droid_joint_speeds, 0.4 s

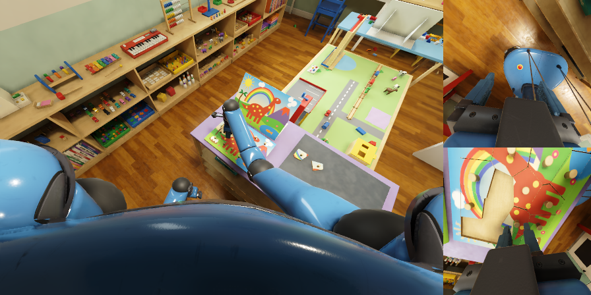R joints -25 31 69 0 -100 121, 567 15 842, 0 0 -100, -99 10 0, 28. L joints -11 -34 119 0 -84 11, 216 190 727, 0 0 -100, 0 -100 0, 94. Torso joints 674. Base. Camera 93 6 1580, 46 5 -89, 11 -99 0

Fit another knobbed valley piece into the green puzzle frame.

[0.00, 0.01, -0.01, 0.00, 0.00, 0.00, 0.70, 0.01, 0.00, 0.00, 0.00, 0.00, -0.01, 0.00, 0.000, 0.088, 0.122, -0.001]
